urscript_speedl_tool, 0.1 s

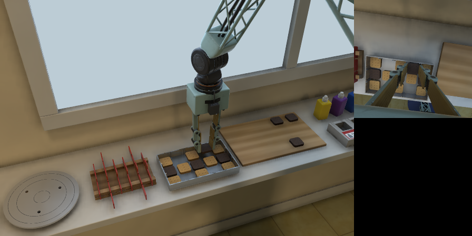R 91 818 943, 0 100 0, 95 0 32, 41. Camera 873, -1 60 80, 100 1 0

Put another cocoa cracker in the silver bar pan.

speedl(in_tool([0.000, 0.001, 0.035, 0.00, 0.00, 0.00]), a=5)
rq_move(199)
